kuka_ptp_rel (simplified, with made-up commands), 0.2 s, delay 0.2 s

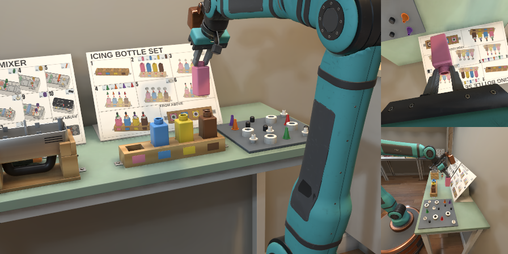R joints 21 -18 113 4 47 -3, 575 -186 239, 59 -17 -79, 33 94 3, 25. Camera -494 848 506, 70 -64 -31, -68 -73 -4

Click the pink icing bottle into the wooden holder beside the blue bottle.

PTP_REL {A1 -8.24, A2 -0.26, A3 -0.10, A4 -6.38, A5 2.02, A6 11.34}
GRIP(0.5)
